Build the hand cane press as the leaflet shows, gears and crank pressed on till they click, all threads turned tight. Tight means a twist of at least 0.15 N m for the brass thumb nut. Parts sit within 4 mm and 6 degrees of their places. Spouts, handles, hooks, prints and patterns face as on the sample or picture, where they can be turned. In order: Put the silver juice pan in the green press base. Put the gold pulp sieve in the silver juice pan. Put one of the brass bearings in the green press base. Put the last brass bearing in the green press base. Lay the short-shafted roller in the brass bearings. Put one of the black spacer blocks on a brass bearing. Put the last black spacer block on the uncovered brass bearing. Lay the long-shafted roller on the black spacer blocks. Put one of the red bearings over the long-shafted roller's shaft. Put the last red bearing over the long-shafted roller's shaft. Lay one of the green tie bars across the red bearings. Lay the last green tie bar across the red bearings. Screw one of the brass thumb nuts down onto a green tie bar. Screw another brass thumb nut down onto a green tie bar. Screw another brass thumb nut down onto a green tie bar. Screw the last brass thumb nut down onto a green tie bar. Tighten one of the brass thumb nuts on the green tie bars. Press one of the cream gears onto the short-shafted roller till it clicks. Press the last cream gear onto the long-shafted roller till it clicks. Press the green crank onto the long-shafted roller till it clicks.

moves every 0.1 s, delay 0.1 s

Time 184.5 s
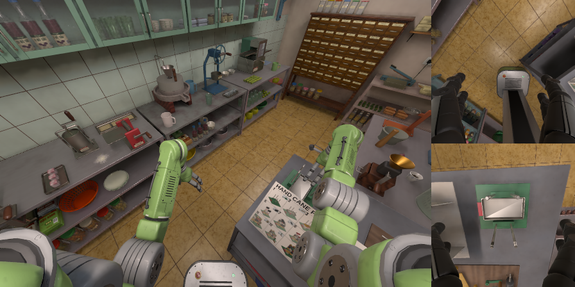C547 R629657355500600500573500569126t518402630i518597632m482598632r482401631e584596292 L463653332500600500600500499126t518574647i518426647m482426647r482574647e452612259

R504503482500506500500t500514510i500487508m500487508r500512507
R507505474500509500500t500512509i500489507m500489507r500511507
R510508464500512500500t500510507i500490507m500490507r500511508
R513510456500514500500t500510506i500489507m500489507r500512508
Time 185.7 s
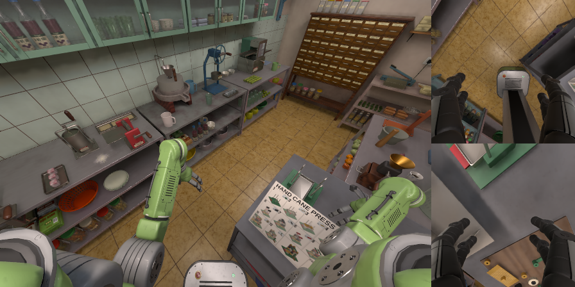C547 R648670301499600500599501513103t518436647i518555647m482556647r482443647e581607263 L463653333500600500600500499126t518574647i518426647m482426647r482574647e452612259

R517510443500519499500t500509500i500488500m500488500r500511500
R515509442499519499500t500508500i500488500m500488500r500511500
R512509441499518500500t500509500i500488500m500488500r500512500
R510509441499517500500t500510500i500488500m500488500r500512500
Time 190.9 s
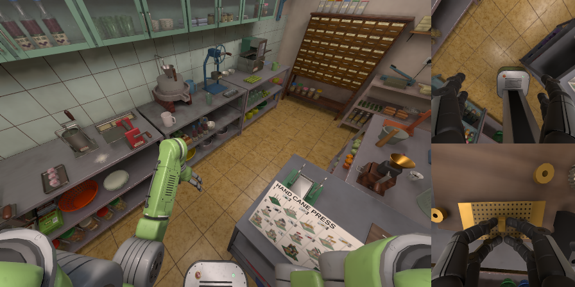C547 R656698221500600500580500439013t518484646i518513646m482508646r482492646e583618236 L463652333500600500600500499126t518574647i518426647m482426647r482574647e452611260

Rt500508497i500488495m500489495r500511495
Rt500517493i500476488m500478487r500523487
Rt500522490i500469483m500470481r500530481
Rt500521490
R499495499
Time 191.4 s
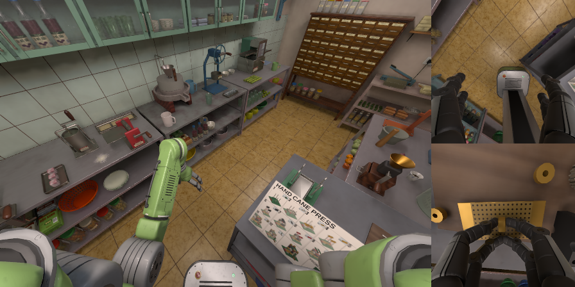C547 R656698221500600500580500439008t518487646i518510645m482505645r482495645e583618236 L463652333500600500600500499126t518574647i518426647m482426647r482574647e452611260

R499490500
R499483503
R501477508500498500500
R503475520500492500500
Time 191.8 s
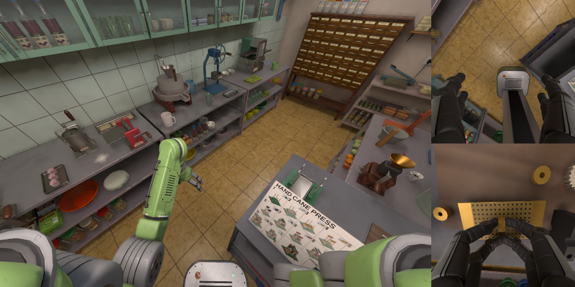C547 R656695221500600500580500439007t518487646i518510645m482505645r482495645e582617237 L463652333500600500600500499126t518574647i518426647m482426647r482574647e452611260

R506475533500488500500
R505476544500486500500
R503475550500484500500 L499500500
R500475553501484500500
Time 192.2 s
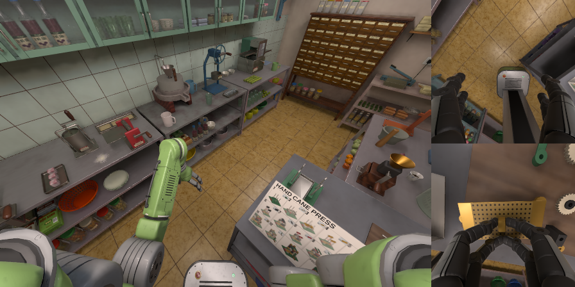C547 R658684234500600499588500452007t518487646i518510645m482505645r482495645e582613241 L463652333500600500600500499126t518574647i518426647m482426647r482574647e452611260

R498475554501485500500
R496477553501485500500
R494478553501486501500
R492479554501486501500
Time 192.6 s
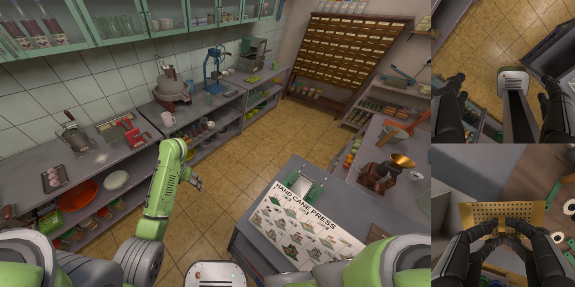C547 R658673257501600500597499474007t518487646i518510645m482505645r482495645e581609248 L463652333500600500600500499126t518574647i518426647m482426647r482574647e452611260

R491480555501486500500
R490482554500486500500
R489482554501486500500
R487482554501486500500
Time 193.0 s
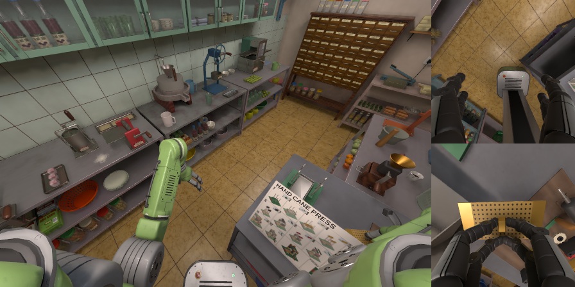C547 R655665281500600499600500495007t518487646i518510645m482505645r482495645e582605255 L463652333500600500600500499126t518574647i518426647m482426647r482574647e452611260

R486483554501485500500
R485482553501483500500
R483482553501482500500
R481483552501482501500
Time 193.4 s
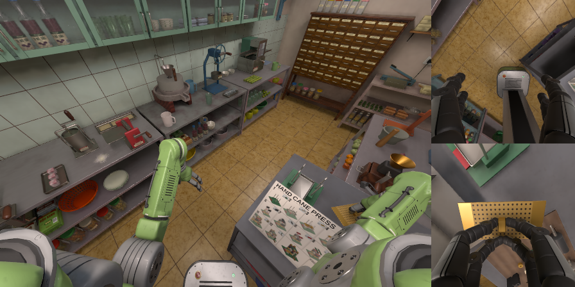C547 R650659302501600500599499515007t518487646i518510645m482505645r482495645e583600265 L463652333500600500600500499126t518574647i518426647m482426647r482574647e452611259

R480485552501481501500
R479489552501480500500
R478494552501481500500
R480500548500483500500
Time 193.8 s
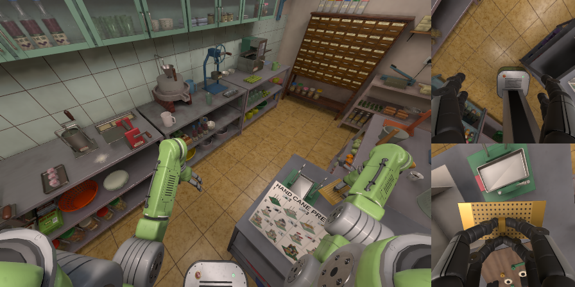C547 R641652328500600500589500545007t518487646i518510645m482505645r482495645e584596276 L463652333500600500600500499126t518574647i518426647m482426647r482574647e452611259

R483503543501485500500
R487505534501489500500
R490505526501492500500
R493504516501494500500
